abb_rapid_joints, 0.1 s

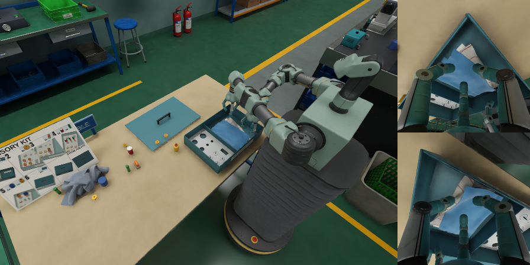R joints 74 27 -100 122 -141 98 161, 359 -74 101, -1 4 -100, 6 100 4, 40, tips 0 -28 147, 24 14 147, -25 14 146. L joints 79 -24 -110 21 -113 103 -94, 541 -100 104, -12 14 -98, -32 -94 -9, 40, tips 0 28 147, 24 -14 146, -24 -14 146. Torso joints 454. Base. Camera 18 794 1062, 42 -48 -77, -70 -71 5
T_ROB_R: MoveAbsJ [73.8,27.3,-99.8,122.4,-141.3,97.8,161.2], vmax, fine, tool0;
T_ROB_R: g_MoveTo 40.2;
T_ROB_R: Set_thumb [0.0,-27.9,146.7];
T_ROB_R: Set_index [24.0,14.2,146.5];
T_ROB_R: Set_middle [-24.7,14.3,146.3];
T_ROB_L: MoveAbsJ [78.7,-24.0,-109.7,21.5,-112.5,102.6,-94.0], vmax, fine, tool0;
T_ROB_L: g_MoveTo 40.0;
T_ROB_L: Set_thumb [0.0,28.0,146.6];
T_ROB_L: Set_index [24.0,-14.0,146.4];
T_ROB_L: Set_middle [-24.4,-13.9,146.4];
Set_torso [454.5];
Set_base [0.0,0.0,0.0];

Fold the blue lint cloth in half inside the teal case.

T_ROB_R: MoveAbsJ [68.1,32.6,-95.3,122.1,-139.4,90.3,160.3], vmax, fine, tool0;
T_ROB_R: Set_thumb [0.0,-28.0,146.7];
T_ROB_R: Set_index [24.1,14.4,146.5];
T_ROB_R: Set_middle [-24.7,14.4,146.3];
T_ROB_L: MoveAbsJ [78.7,-24.1,-109.7,21.3,-112.5,102.6,-94.1], vmax, fine, tool0;
T_ROB_L: g_MoveTo 39.8;
T_ROB_L: Set_thumb [0.0,28.1,146.6];
T_ROB_L: Set_index [24.1,-13.5,146.5];
T_ROB_L: Set_middle [-24.6,-13.6,146.4];
